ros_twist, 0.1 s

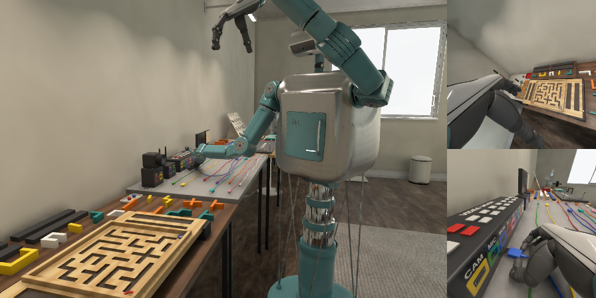R 250 -755 -2, 33 -53 -78, -84 -54 2, 10, tips 19 29 107, 19 64 109, 7 45 63. L 559 99 574, 0 0 -100, -100 0 0, 96, tips 15 12 123, 21 -106 124, 4 -106 125. Base. Camera 1066 794 436, -55 -81 -18, -83 56 0

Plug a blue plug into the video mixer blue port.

right_twist: {linear: {x: -0.005, y: 0.004, z: 0.002}, angular: {x: 0.00, y: 0.00, z: 0.00}}
right_gripper: {position: 0.011}
right_thumb: {thumb_x: -0.007, thumb_y: -0.011, thumb_z: 0.008}
right_index: {index_x: 0.000, index_y: 0.000, index_z: 0.000}
right_middle: {middle_x: 0.000, middle_y: 0.000, middle_z: 0.000}
left_twist: {linear: {x: 0.000, y: 0.000, z: 0.000}, angular: {x: 0.00, y: 0.00, z: 0.00}}
left_gripper: {position: 0.096}
left_thumb: {thumb_x: 0.000, thumb_y: 0.000, thumb_z: 0.000}
left_index: {index_x: 0.000, index_y: 0.000, index_z: 0.000}
left_middle: {middle_x: 0.000, middle_y: 0.000, middle_z: 0.000}
cmd_vel: {linear: {x: 0.000, y: 0.000}, angular: {z: 0.00}}
